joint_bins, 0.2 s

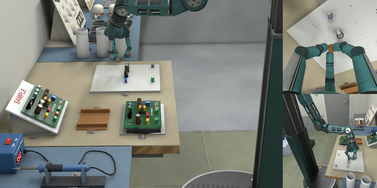R joints 2 15 74 -33 -65 -122, 507 -71 66, 0 0 -100, -62 79 0, 11, tips 0 -13 152, 13 7 152, -12 7 152. Torso joints 833. Base. Camera 115 1656 749, 15 -89 -43, -99 -16 -2

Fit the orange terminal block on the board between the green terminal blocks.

101 113 149 121 107 148 0 128 128 128 128 128 128 128 128 128 128 128 128 128
